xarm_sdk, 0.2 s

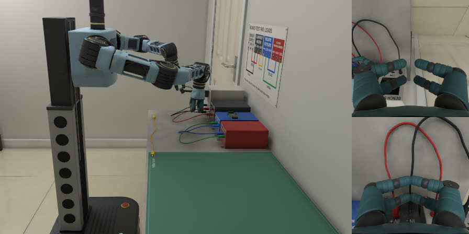R 502 32 36, -7 0 -100, 0 100 0, 0, tips 19 -4 109, 19 6 109, -19 5 108, -19 -6 108. L 444 199 113, 33 -3 -95, 1 100 -3, 12, tips 19 15 109, 19 -14 109, -19 -14 109, -19 14 109. Base. Camera 291 -1386 509, 8 94 -33, 100 -7 3
right.set_servo_cartesian([501.8, 31.5, 35.7, -179.7, -4.2, -180.0])
right.set_gripper_position(0)
right.move_thumb(18.6, -4.5, 109.0)
right.move_index(18.6, 5.9, 109.4)
right.move_middle(-18.6, 5.3, 108.1)
right.move_ring(-18.6, -6.2, 108.1)
left.set_servo_cartesian([444.0, 199.3, 113.0, -178.4, 19.0, 179.9])
left.set_gripper_position(94)
left.move_thumb(18.6, 14.5, 109.1)
left.move_index(18.6, -14.0, 109.0)
left.move_middle(-18.6, -14.3, 108.9)
left.move_ring(-18.6, 14.1, 108.9)
base.move(0.0, 0.0, 0.0)

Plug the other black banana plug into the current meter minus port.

right.set_servo_cartesian([511.6, 31.9, 36.0, -179.9, -6.8, -180.0])
right.move_thumb(18.6, 8.4, 97.1)
right.move_index(18.6, -14.0, 89.5)
right.move_middle(-18.6, -11.7, 91.1)
right.move_ring(-18.6, 10.8, 91.1)
left.set_servo_cartesian([443.8, 199.1, 113.3, -178.4, 19.0, 179.9])
left.set_gripper_position(96)
left.move_thumb(18.6, 14.6, 109.1)
left.move_index(18.6, -13.3, 108.9)
left.move_middle(-18.6, -15.4, 109.0)
left.move_ring(-18.6, 14.1, 109.0)
